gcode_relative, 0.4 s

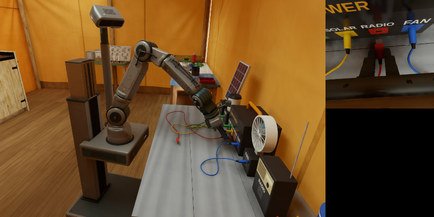R 638 -61 46, 55 9 -83, 15 -99 -1, 16. Base. Camera 549 -934 511, -22 90 -37, 97 25 2

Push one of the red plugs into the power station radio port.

G91 G1 X12.5 Y1.0 Z2.2 A-0.3 B-0.4 C0.0 S8.2
